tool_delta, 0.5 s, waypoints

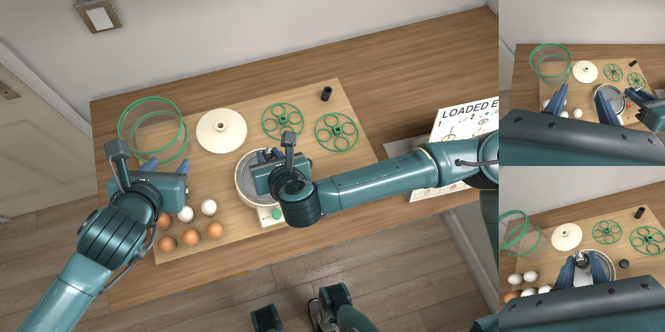R 31 599 257, -20 68 70, 96 0 28, 27. L -158 496 193, 6 70 72, 100 -1 -7, 50. Base. Camera 1682, -2 93 36, 100 2 0

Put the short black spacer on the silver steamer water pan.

R427500568500500500474
